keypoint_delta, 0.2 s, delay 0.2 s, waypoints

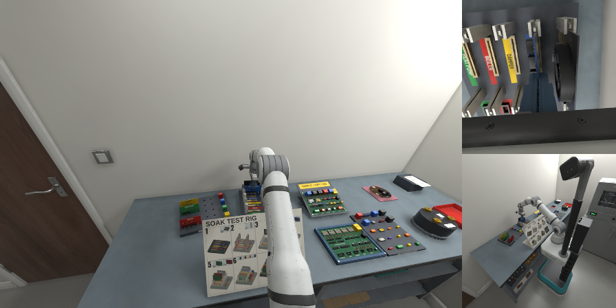R 144 667 763, -1 100 0, -6 0 100, 0. Base. Camera 791, 0 49 87, 100 0 0

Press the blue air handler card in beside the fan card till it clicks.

R500516499500500505500499496 B500500500
